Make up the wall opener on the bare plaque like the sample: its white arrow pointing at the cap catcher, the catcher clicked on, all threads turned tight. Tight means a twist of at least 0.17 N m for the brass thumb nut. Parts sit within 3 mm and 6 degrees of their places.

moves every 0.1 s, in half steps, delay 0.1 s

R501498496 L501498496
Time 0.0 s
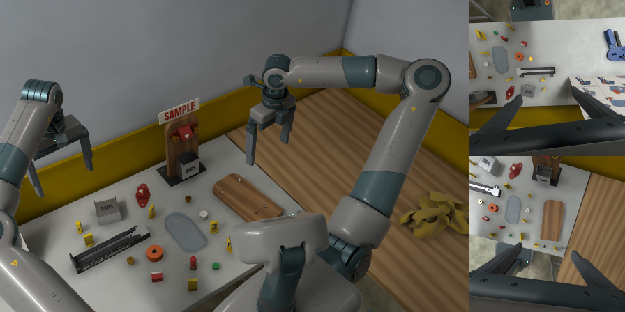C544 R540733499500600500574500567128e621655475 L408731465500600500426500433128e403683382

B502498495
B505491483
B510483466
R505502505 B515475451
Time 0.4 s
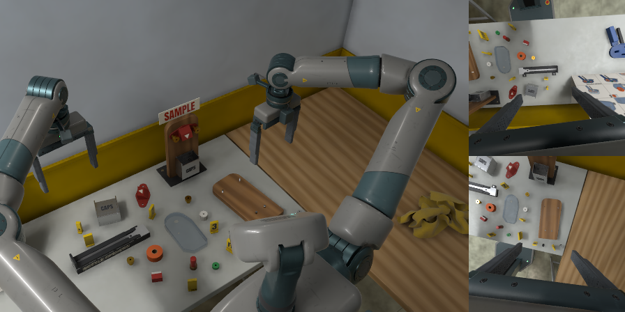C544 R548732502501600500577499564128e628655475 L414731474501600500423501436128e406683393

B518469439
B519465433
B519464431
B519467435
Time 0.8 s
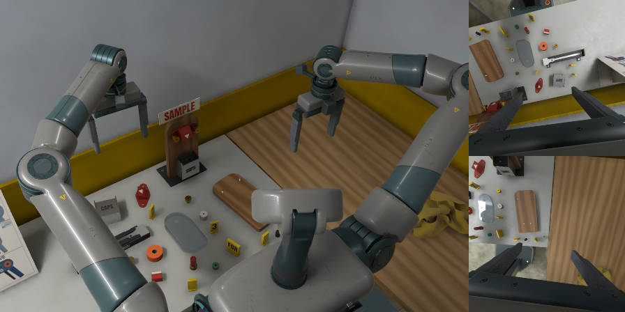C544 R583733514500600499588500548128e656655471 L447731512500600500412500452128e422683432

B516472444
B512479457
B507487473
hold
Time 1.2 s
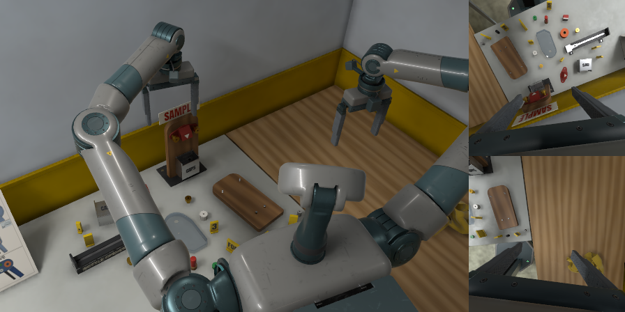C544 R609733517499600499593501536128e675655465 L474731534499600499407499464128e437683457

hold
hold
hold
hold
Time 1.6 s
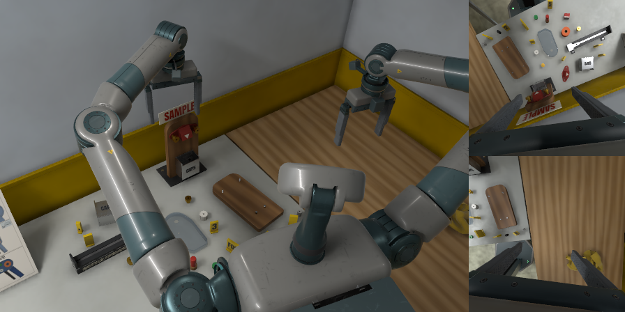C544 R608732516500600500593500536128e675655464 L472731533500600500407500464128e438683458

hold
hold
hold
L494516481500488500500
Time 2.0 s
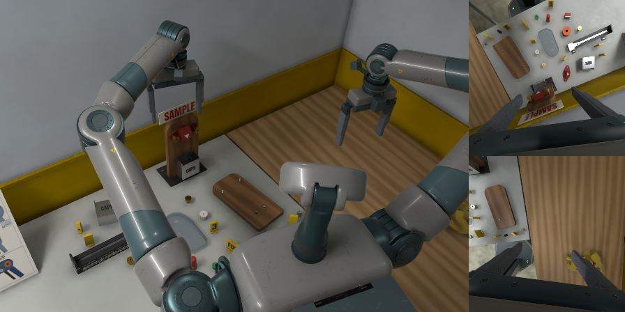C544 R608733517500600500593500536128e675655465 L473731533500600500407500464128e438683458

L490536465500476500500
L481566444500458500500
R500498498 L474586431502446498480
L467600423500436498500
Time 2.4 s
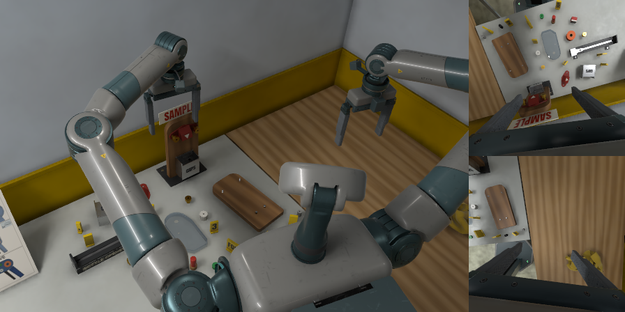C544 R608733517500600500593500536128e675655465 L470741526499600500416500445123e428687453

L461606424500434498463
L456610435500434498500
L450612448500434498477e443554458
L440610471500434498500e456552467
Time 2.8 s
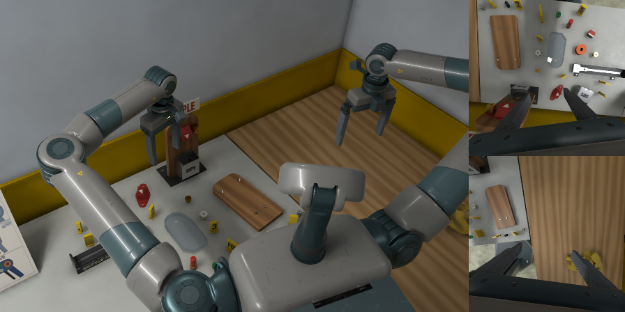C544 R608733517500600500593500536128e675655465 L462762514500600501449501414063e415696444

L431608494498434500491
L424600519500434500500
L422596535500434500500
L428588539500440500500
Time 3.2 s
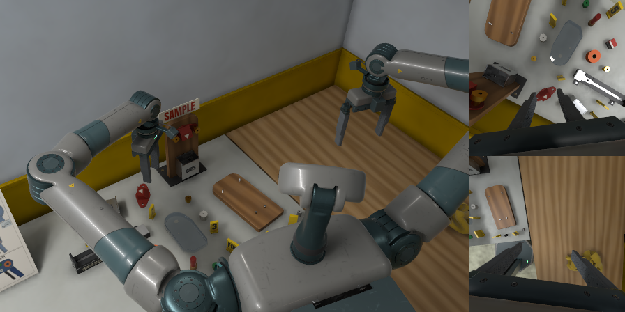C544 R608733517500600500593500536128e675655465 L450778516500600500482500402054e411706441

L439578533500448500500
L462562523502462500500
L481544510502474502500
R500498496 L494522503502486502500
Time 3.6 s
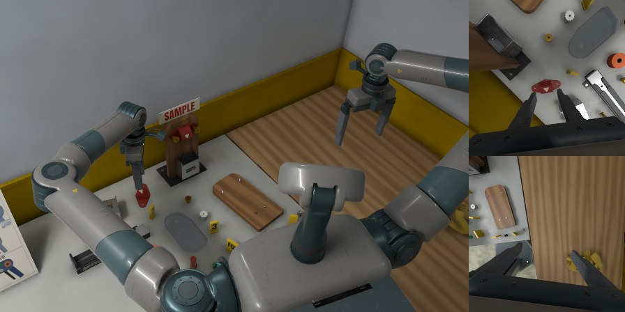C544 R608733517500600500593500536128e675655465 L442791521501600500509500400054e411713442

hold
hold
L500498498
hold
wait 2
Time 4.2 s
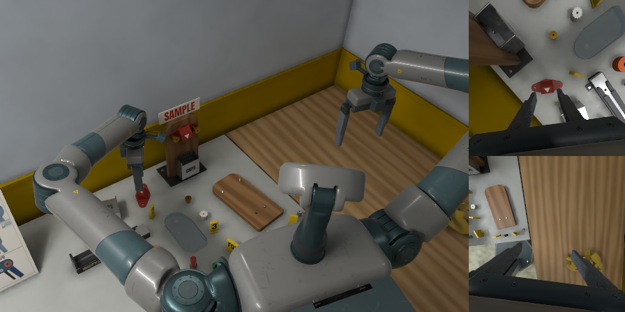C544 R608733517500600500593500536128e675655465 L442792521500600500511500401054e411713442

hold
L500496496
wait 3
L502508498
L502520498
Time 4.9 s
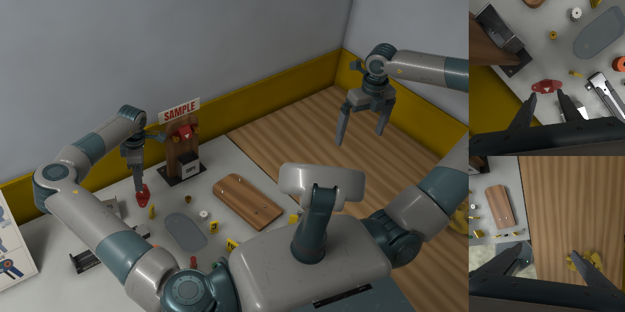C544 R608733517500600500593500536128e675655465 L442792521500600500511500401054e411713442

L502536498
L500546496
L500550496
L500546496
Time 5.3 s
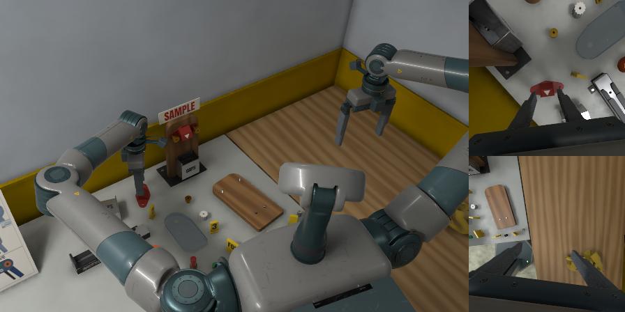C544 R608733517500600500593500536128e675655465 L443800521500600500511500401054e411717443

L500532498
L500522496
hold
hold
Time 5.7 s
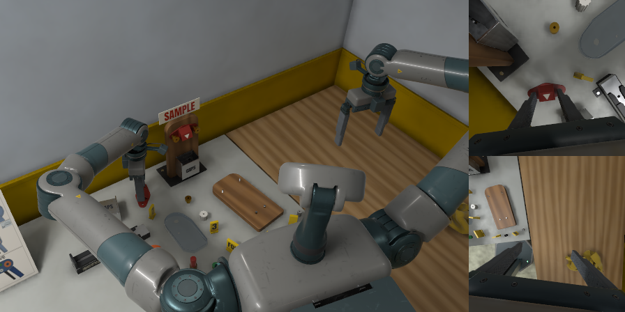C544 R608733517500600500593500536128e675655465 L443804521500600500511500401054e412720443

hold
L500498498500502500460
L500498498500502500460
L500498498500500500460
L500498498500500500490
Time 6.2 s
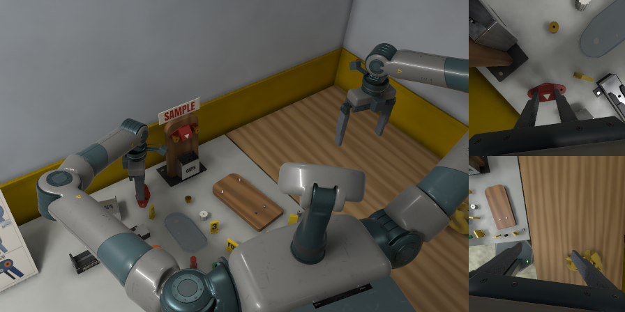C544 R608733517500600500593500536128e675655465 L443804521500600500511500401039e412720443

L500494498502500500490
L500474498502500500490
Re496498504 L502448498502498500500e500470500
L519418490500486500500e500450498
L542404479500468500500
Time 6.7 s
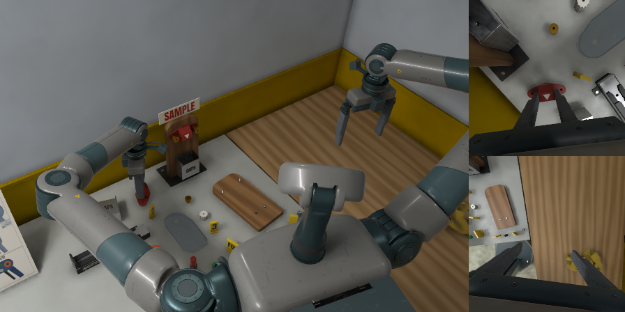C544 R608733517500600500593500536128e675655465 L443799521500600501512501401039e411715442

L574416465500442500500
L597440452500422498500
L615470446498410498500
L623488447498404498500
